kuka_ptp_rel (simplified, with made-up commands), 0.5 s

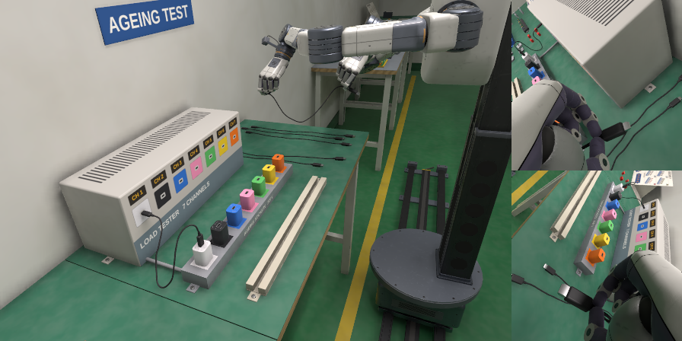R joints 55 12 -67 129 39 -90 7, 371 92 243, 36 -5 -93, 14 99 0, 0, tips 17 38 106, 19 52 108, 6 45 63, -10 42 56, -22 42 51. L joints 87 20 -92 78 55 -107 130, 646 148 224, 11 -3 -99, -29 -96 -1, 0, tips 17 -38 107, 20 -52 108, 6 -46 62, -10 -43 56, -22 -42 51. Torso joints 755. Base. Camera 182 1318 608, 36 -79 -49, -92 -38 -7

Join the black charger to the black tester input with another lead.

R: PTP_REL {A1 0.10, A2 -0.40, A3 -0.17, A4 -0.36, A5 -0.10, A6 -0.09, A7 0.06}
R: GRIP(0.2)
L: PTP_REL {A1 -0.04, A2 0.26, A3 0.02, A4 0.07, A5 -0.01, A6 0.19, A7 -0.11}
SET_base({forward 2.6, left 53.0, turn_left 1.73})
